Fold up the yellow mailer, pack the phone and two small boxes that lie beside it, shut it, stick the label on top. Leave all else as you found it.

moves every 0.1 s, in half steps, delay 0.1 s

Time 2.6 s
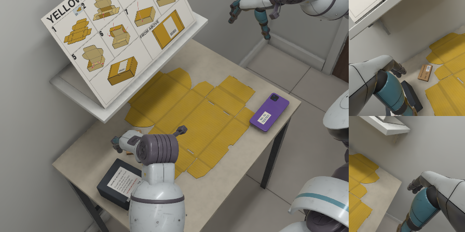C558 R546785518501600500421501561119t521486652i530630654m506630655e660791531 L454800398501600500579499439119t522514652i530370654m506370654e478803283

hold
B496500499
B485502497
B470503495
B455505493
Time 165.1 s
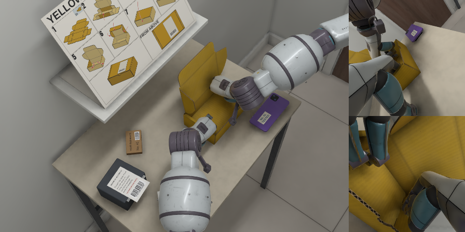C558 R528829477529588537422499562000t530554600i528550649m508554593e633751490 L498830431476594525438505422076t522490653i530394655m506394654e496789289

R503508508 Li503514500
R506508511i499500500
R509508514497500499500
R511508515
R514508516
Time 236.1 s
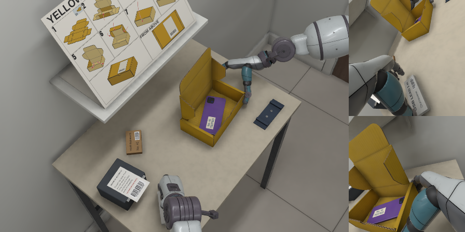C558 R526827478456557430415500553119t521481648i530637648m506633653e683771501 L474825371474597496517500401086t521514652i521371653m508446593e512774237

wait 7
Rt499506501i500492503
hold
hold
hold
hold
hold
hold
Rt498505501
hold
hold
hold
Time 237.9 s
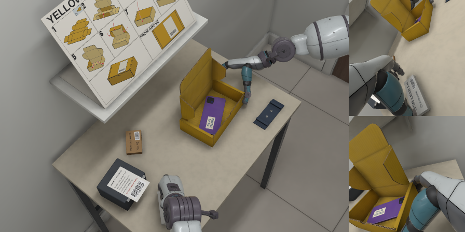C558 R525827478456557431415500553119t521481648i530637648m506632654e683770501 L474825371474597496517500401086t521514652i521371653m508446593e512774237

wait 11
Rt498504500i501492503m499491501
hold
hold
hold
R500500500500500500500
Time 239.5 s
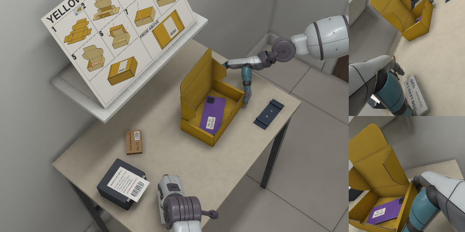C558 R525827478456557431416500554119t521480647i530636648m506631654e683770501 L474825371474597496517500401086t521514652i521371653m508446593e512774237

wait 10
Rt500505502
hold
hold
hold
hold
hold
hold
hold
hold
hold
L500502500
L498506501
L498510501
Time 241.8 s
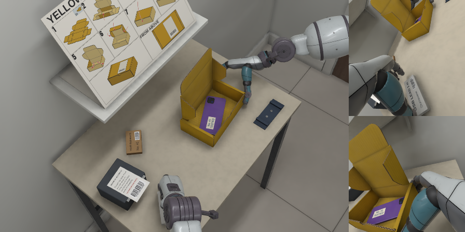C558 R525827479456557431416500554119t521479647i530636648m506631654e683771501 L474825371474597496517500401086t521514652i521371653m508446593e512774237

L498512501
L499514503
L501512502
Ri499494502 L500512500
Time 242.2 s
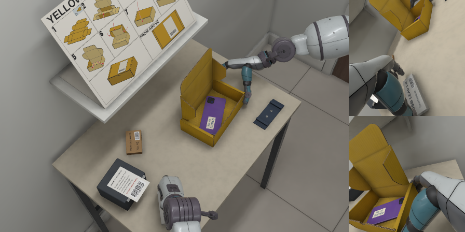C558 R525827478456557431416500554119t521479647i530636648m506631654e683771501 L474827371474597496517500401086t521514652i521371653m508446593e512774237

L500510500
L500512500
L500512500
L500512500
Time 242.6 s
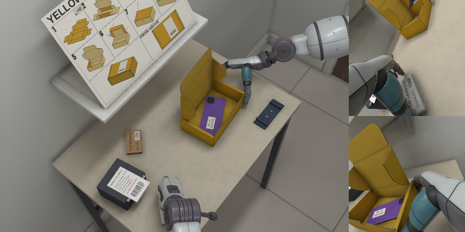C558 R525827478456557431416500553119t521479647i529636648m506631654e683771501 L474829371474597496517500401086t521514652i521371653m508446593e512775237

L500512500
L500512500
L500512500
L500510500
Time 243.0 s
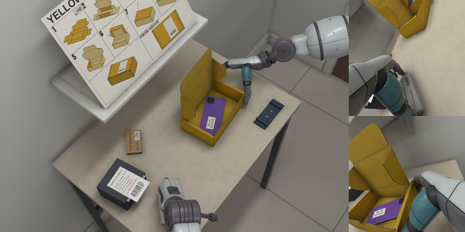C558 R525827478456557431415500553119t521479647i529636648m506631654e683771501 L474832371474597496517500401086t521514652i521371653m508446593e512775237

L500512500
L500500500
Li501500500
Lt502499500
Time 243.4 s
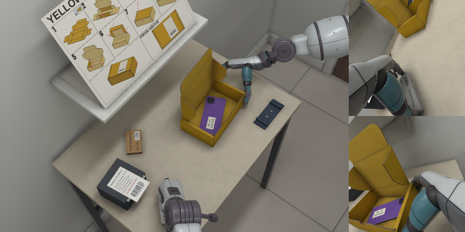C558 R526827478456557431416500554119t521479647i529636648m506631654e683771501 L474832371474597496517500401086t520514652i521371652m508446593e512776237

hold
hold
hold
hold
hold
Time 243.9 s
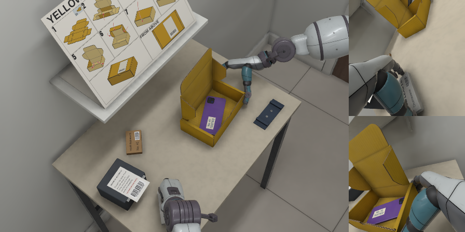C558 R525827478456557431416500553119t521479647i529636648m506631654e683771501 L474832371474597496517500401086t521514651i522370652m508446593e512776237

L500500500t501491503i500509503
L500498500t500488502i500512502
hold
Lt500494500
Lt500497501i500503501
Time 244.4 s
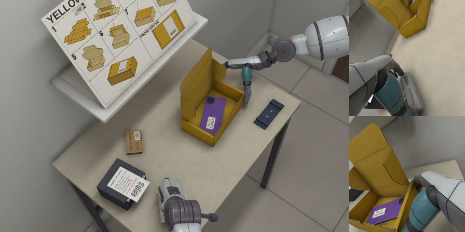C558 R526827478456557431416500553119t521479647i529636648m506631654e683771501 L474832371474597496517500401074t521507653i521379654m508446593e512776237

Rt498506502i501494503m500492502 Lt500493502i500508502m500500497
Lt501489503i501511503m501501496
L498496501
L498482501t501487502i501512502m500500496
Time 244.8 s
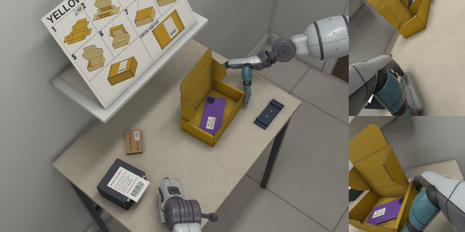C558 R526827479456557431416500554119t521479648i530637648m506632654e683771501 L474832371474597496517500401073t521506653i521379655m509446590e512776237

L498470501m500500496
L500464500m500500496
L508456510500504500500m500500496
L521442527499510498500
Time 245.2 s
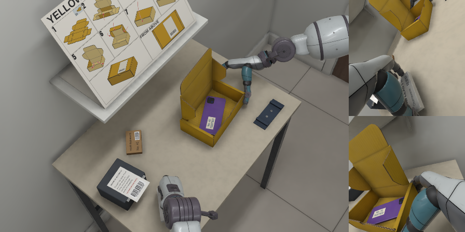C558 R526827479456557431416500554119t521479648i530637648m506632654e683771501 L474826371474597496517500401073t521506653i522380655m509446585e512775237

L535438548499518498500m500500496
L545444567500522500500
L549462579500526500500m500499497e465502566
L552474588500528500500e462502578
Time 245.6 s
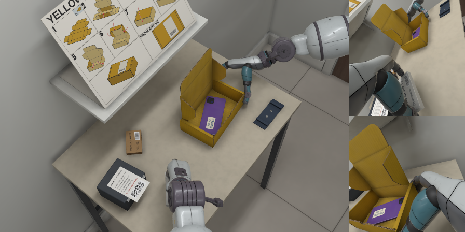C558 R526827478456557431416500554119t521479648i530637648m506632654e683770501 L481815381474597499504500400073t521506653i522380655m509446581e508775243

L551480591500530500500
L553484592500530500500m500499499
Rt500506501m500491501 L553484592500530500500
L554486594500530500500
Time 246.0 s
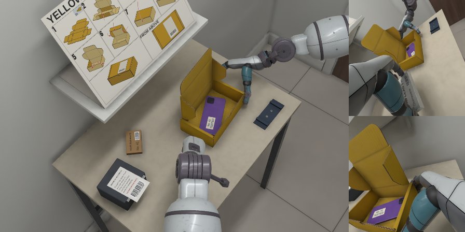C558 R526827478456557431416500554119t521479648i530637648m506632654e683770501 L492811400474597504483500401073t522506653i522380655m509445579e501776259

L554488594500530500500e474506595
L555492591500530500500e479504595
L555494591502530499500e483504596
L555494591502530499500
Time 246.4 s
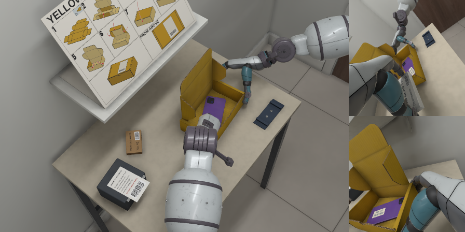C558 R525827479456557431416500554119t522480647i530637648m506631654e683770501 L503809418476597509463500407074t522506653i522380655m509444579e496778279

L550498595502524499500
L543502599500516500500
L536506602500510500500e500506603
L532508603500508500500e505500604
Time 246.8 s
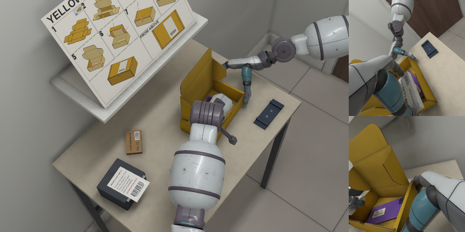C558 R525827479456557431416500554119t522480647i530637648m506631654e683770501 L512808438478597513449500414074t521506653i522380655m509444579e494780300

L524506580
L514504542
hold
hold
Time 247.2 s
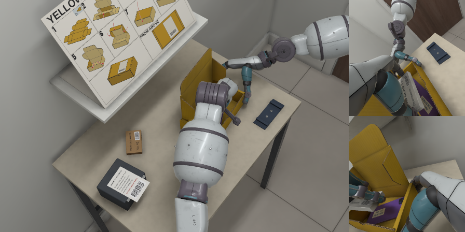C558 R525827479456557431416500554119t522480647i530637648m507631654e683770501 L517810451479597513447500415073t522506653i522380655m509444579e495780316

hold
L490518520
L483536537500498500500
L482556533500498500500
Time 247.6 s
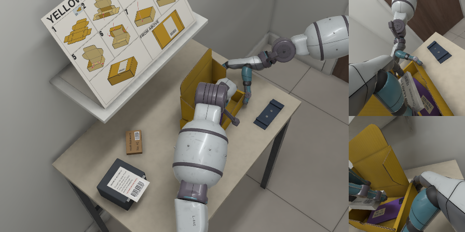C558 R526827478456557431416500554119t522480647i530637648m506631654e683770501 L515811453479597514447500415073t522506653i522380655m509444579e495780317

L489560516
L495556504
L498546501e503516495
L501534502
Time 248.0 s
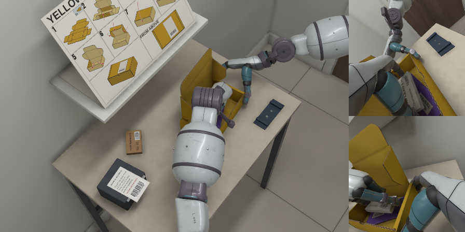C558 R525827478456557431416500554119t522480647i530637648m506631654e683771501 L513822457478597513448500415073t522506653i522380655m509444579e496786320

L500526500
L502522499
L499518498
L500512500
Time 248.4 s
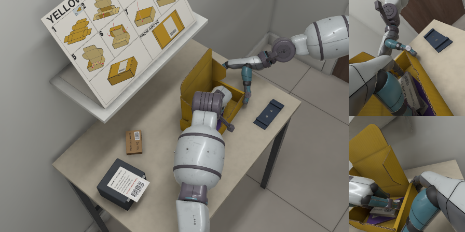C558 R525827478456557431416500554119t522480647i530637648m506631654e683770501 L513828457478597514448500415073t522506653i522380655m509444579e497788319

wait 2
Lt500494501i500506501
Lt500499500i501500500
Lt500501500i500499500
hold
Lt500501500i500499500
Lt500501500
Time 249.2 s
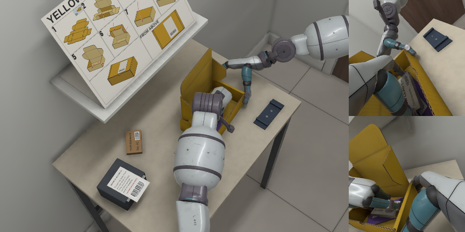C558 R525827478456557431416500554119t522480647i530637648m506631654e683771501 L513829457478597514448501415077t521507653i521377654m509444579e497789319

Lt501504499i501495499m500500501
Lt501506499i501494499m500501506
Lt501506498i501494498m500500507
Lt501505499i500497499m500500507
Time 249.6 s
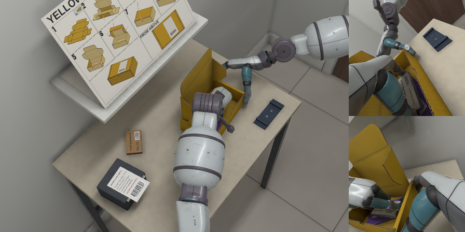C558 R525827478456557431416500554119t522480647i530637648m506631654e683771501 L513829457478597514448500415082t521511653i522373653m509445581e497789319

Lt500503499i499500500m500500507
Lt500501500m500501506
Lt500498501m500501505
Lt500497501
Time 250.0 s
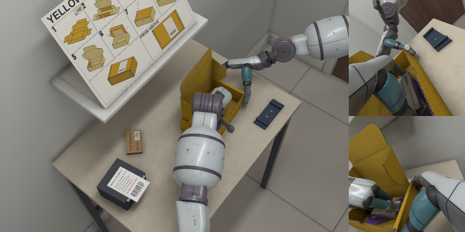C558 R525827478456557431416500554119t522480647i530637648m506631654e683770501 L513829457478597514448500415087t522516651i521372653m509445590e497789319

Li500501500
Lt499496501i500503501
Lt499493502i500507502m500500499
Lt500491502i501508502m500501496
Lt500495501i500505501
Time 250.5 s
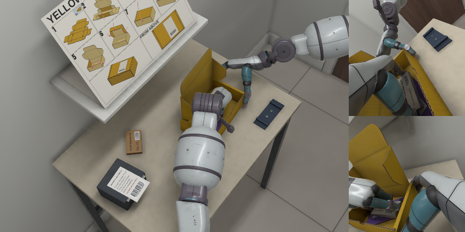C558 R525827478456557431416500554119t522480647i530637648m506631654e683770501 L513829457478597514448500415081t521511653i521373654m509446592e497789319

L500498500t500498501i500501501m500500497
L500488500t500501500i500499500m500499500
L500468500t500502500i500498500m500499503
L501432497t500503499i500497499m500499504
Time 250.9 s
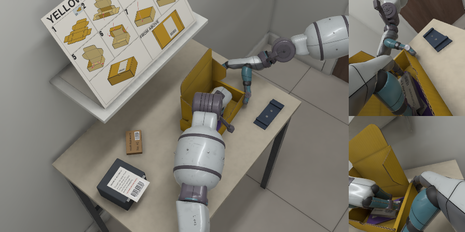C558 R525827478456557431416500554119t522480647i530637648m506631654e683771501 L513828457478597514448500415077t521508653i521376654m509446589e497789319

L505406490e491452499
L509410457501496504500
L510438421502492506500m500500501
L497468396504484507500
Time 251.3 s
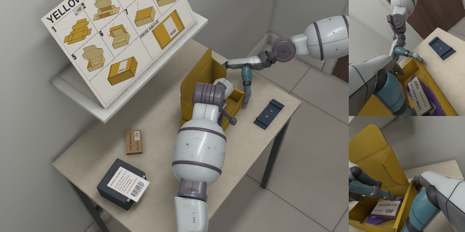C558 R525827479456557431416500554119t522480647i530637648m507631654e683771501 L514813454477596514448500414081t521511653i521373653m509445592e495781317

L479486391505478509500
L466496391505472509500e500488380
L461500395503470509500e505486387
L444506407503468509500e509490400
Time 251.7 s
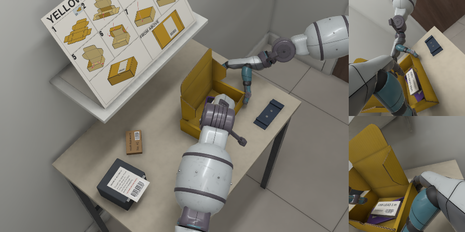C558 R525827478456557431416500554119t522480647i530637648m506631654e683771501 L511808433469594513461500408082t521511652i521373653m509445593e494779295

L427514421501464510500e511498418
L415518433501462510500e512498435
L416520443500464513500
L413526474499472511500
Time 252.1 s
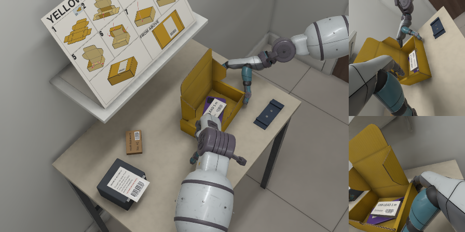C558 R525827478456557431416500554119t522480647i530637648m506631654e683771501 L497810416460592507485501401082t521511652i521373653m509445593e496778277

L413530505500480506500
L412534527499484504500
L413534531499486504500e494510534
L418532531499488504500
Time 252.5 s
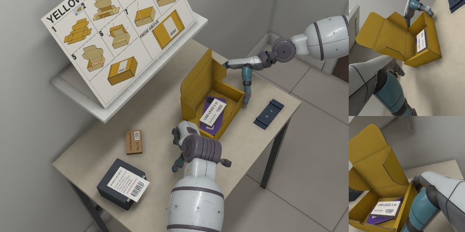C558 R525827478456557431416500554119t522480647i530637648m506631654e683770501 L479815414456590500501500400082t521511652i521373653m509445593e496780276

L419528529499488504500
L430524530
L440518530
L447512532
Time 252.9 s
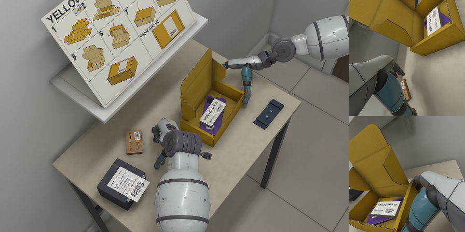C558 R525827478456557431416500554119t522480647i530637648m506631654e683771501 L463821419454589495509500400082t521511652i521373653m509445593e495782284

L449512530501500502500
L449512530e497500535
L449512530e497498535
L449512530e497500537
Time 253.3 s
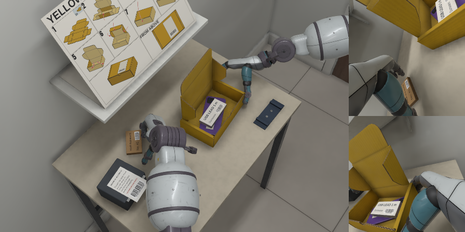C558 R525827478456557431416500554119t522480647i530637648m506631654e683770501 L453824425454589495509500400082t521511652i521373653m509445593e495783291

L454514526
L470508516
hold
hold
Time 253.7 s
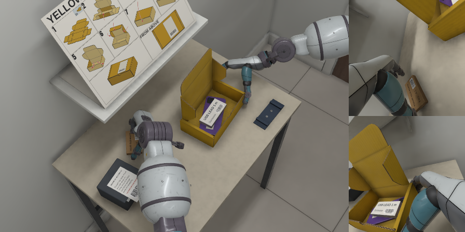C558 R525827479456557431416500554119t522480647i530637648m507631654e683770501 L444826430454589495509500400082t521511652i521373653m509445593e494783298

Rt498505501i501491503m499492501
hold
hold
hold
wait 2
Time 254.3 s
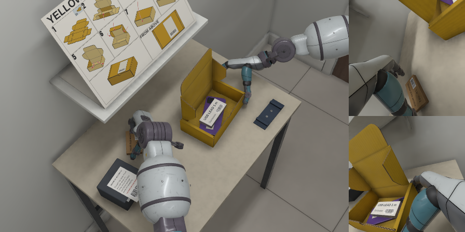C558 R525827478456557431416500554119t521479647i531637649m506631654e683770501 L444826430454588496509500400082t521511652i521373653m509445593e494784297

hold
hold
hold
hold
hold
Rt499506502i500493503
hold
hold
hold
hold
hold
hold
hold
hold
hold
hold
hold
hold
hold
hold
hold
hold
hold
hold
Rt500506501i499491503
hold
hold
hold
hold
hold
hold
hold
hold
hold
hold
hold
hold
hold
hold
hold
hold
hold
hold
hold
hold
hold
hold
Rt498506502i501492503
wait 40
L499504503
L499508503
L499512503
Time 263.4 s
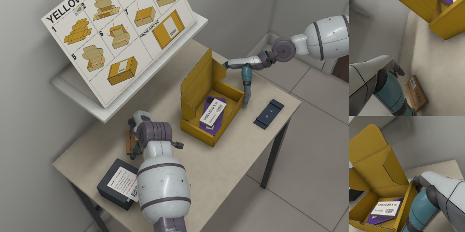C558 R525827478456557431416500554119t521479647i530637649m506631654e683771501 L443826430454588496509500400082t521511652i521373653m509445593e495784298

Rt499506501i499492503m500492501 L498512501
L498512501
L500512500
L501512502
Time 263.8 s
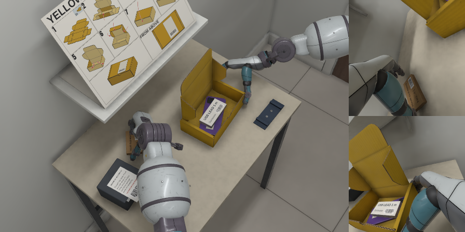C558 R525827478456557431416500554119t521480647i530637649m506631654e683770501 L443829431454589496509500400082t521511652i521373653m509445593e495785298

L500512500
L500512500
L500512500
L500512500
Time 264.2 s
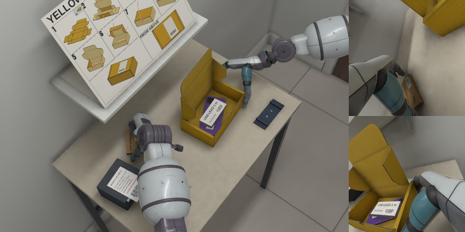C558 R525827478456557431416500554119t521480647i529637649m506631654e683770501 L443831431454589496509500400082t521511652i521373653m509445593e495786298

L500512500
L500512500
L500500500t501500500
hold
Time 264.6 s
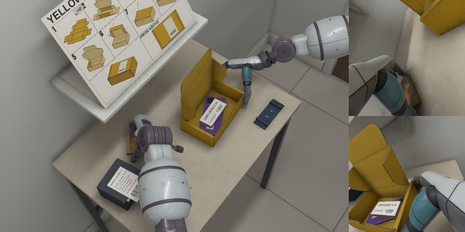C558 R526827478456557431416500554119t521480647i529637649m506631654e683770501 L443832431453588496509500400082t520511652i521373653m509445593e495787298

Li501500500
hold
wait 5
L500500500t500494501i500508502
L500498500t500492501i500510502
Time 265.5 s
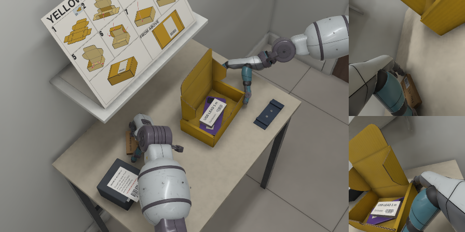C558 R525827478456557431416500554119t521480647i529637649m506631654e683770501 L443832431454588496509500400082t521511652i521373653m509445593e495787298

Li500509501
Lt500495500i500506500
Lt500496500i500504500
Lt500495500i500506500
Lt501495500i501506500
Lt501495500i501506500
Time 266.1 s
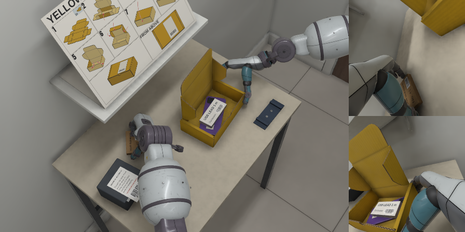C558 R525827478456557431416500554119t521480647i529637649m506631654e683770501 L443832431454588496509500400065t520501653i521385654m509445593e495787298

Lt501495500i501506500
Lt500495500i500507500
Ri501492503m499492501 Lt500494500i500507500
Lt501496501i501505501m500500499
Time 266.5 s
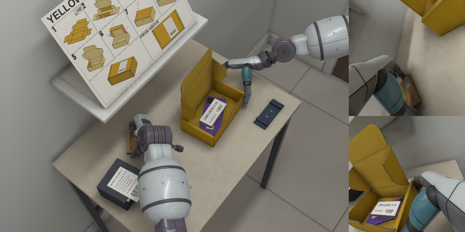C558 R525827478456557431416500554119t521480647i529637649m506631654e683770501 L443832431454588496509500400060t521497653i521390654m509445593e495787298

Lt501491501i501508501m500500496
Lt502488501i502512501
Lm500500496
L498496501m500500496
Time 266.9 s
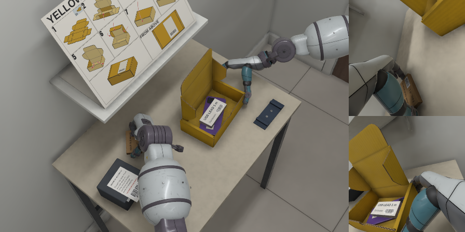C558 R525827478456557431416500554119t521480647i530637649m506631654e683770501 L443831431453588496509500400058t521496653i521391654m509445589e495787298

L498482501m500500496
L503470497t500489500m500500496
L514464491
L534468480m500500496
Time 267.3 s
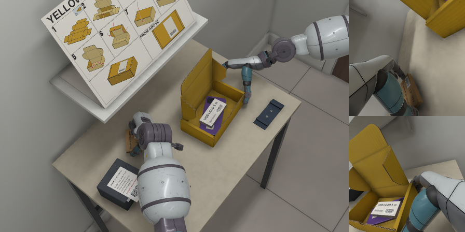C558 R525827479456557431416500554119t521480647i530637649m506631654e683770501 L444828430454588496509500400058t521496653i522391655m509445585e495785298

L557472469
L575476458m500500496e502490449
L582478456e503486446
L585476457500502500500m500499497e504486448
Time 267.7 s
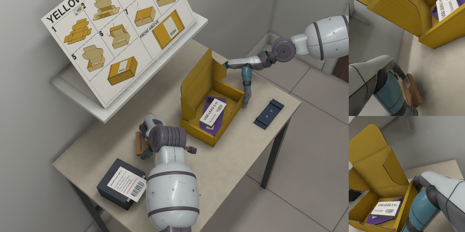C558 R525827478456557431416500554119t521480647i530637649m506631654e683771501 L455822424453588496509500400058t521496653i522391655m509445580e495784290

L592472459500508500500e505486452
L599468463499514498500e506486454
L604464464499518498500e506484456
L603466472499520498500e505484465
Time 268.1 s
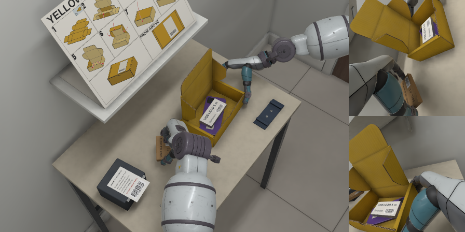C558 R525827478456557431416500554119t521480647i530637649m506631654e683771501 L474817416452588499502501400058t521496653i522391655m509444578e496781280

L600468484497522499500
L599472512497528499500
L593480541497534499500
L587484566499538496500e488498559
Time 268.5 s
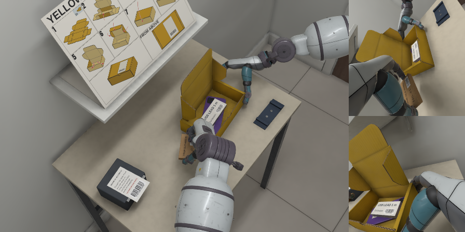C558 R525827478456557431416500554119t521480647i530637649m506631654e683771501 L494811415452588507485500401058t521496653i522391655m509444578e497779275

L581486579499538496500e487498570
L569490587499536498500e490500583
L555500596500530500500e492504597
L541506604500526500500e495510601
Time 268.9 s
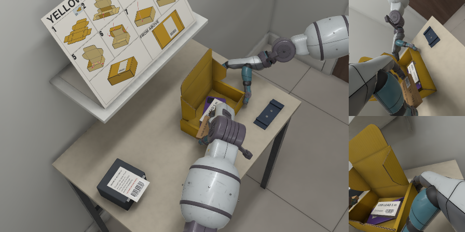C558 R525827478456557431416500554119t521480647i530637649m506631654e683770501 L510808431456588518461499408058t521496653i522391655m509444578e494779289

L536506608500526500500e500510603
L529504587502520499500e504506581
L517502545502510499500
Lt501489500i500511500
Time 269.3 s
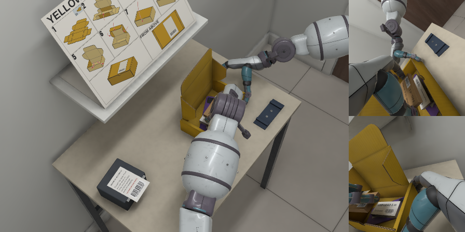C558 R525827479456557431416500554119t521480647i530637649m506631654e683770501 L517810450460588524447499415058t521496653i522391655m509444578e494780309

hold
hold
L492516520
L487532538500498500500
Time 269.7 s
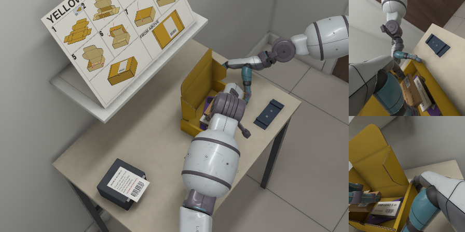C558 R525827478456557431416500554119t521480647i530637649m506631654e683770501 L517809450460588525447500415058t521496653i521391654m509444578e494780310

L485548539500496500500
L489550525
L493544511
L497532503
